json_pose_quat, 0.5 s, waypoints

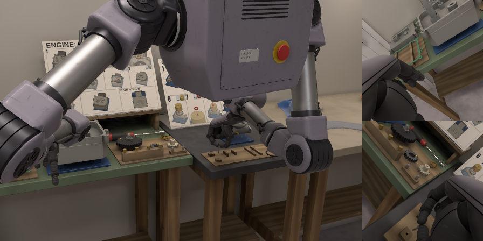R 319 -236 51, 0 0 -100, 99 16 0, 0, tips 15 38 109, 21 53 110, 5 44 66, -12 41 59, -27 39 54. L 292 342 117, 0 0 -100, -100 0 0, 96, tips 15 12 123, 26 -105 124, 5 -106 125, -16 -106 122, -40 -102 103. Base. Camera -708 611 597, 79 -53 -32, -55 -83 2
{"right": {"position": [0.319, -0.236, 0.051], "rotation": [0.001, 0.649, 0.761, 0.002], "gripper": 0.000, "thumb": [0.015, 0.038, 0.109], "index": [0.021, 0.053, 0.110], "middle": [0.005, 0.044, 0.066], "ring": [-0.012, 0.041, 0.059], "little": [-0.027, 0.039, 0.054]}, "left": {"position": [0.292, 0.342, 0.117], "rotation": [0.000, -0.707, 0.707, 0.000], "gripper": 0.096, "thumb": [0.015, 0.012, 0.123], "index": [0.026, -0.105, 0.124], "middle": [0.005, -0.106, 0.125], "ring": [-0.016, -0.106, 0.122], "little": [-0.040, -0.102, 0.103]}, "base": [0.000, 0.000, 0.000]}

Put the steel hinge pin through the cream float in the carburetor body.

{"right": {"position": [0.348, -0.328, 0.093], "rotation": [-0.240, 0.675, 0.691, 0.097], "thumb": [0.017, 0.042, 0.106], "index": [0.021, 0.050, 0.108], "middle": [0.005, 0.044, 0.067], "ring": [-0.011, 0.041, 0.059]}}
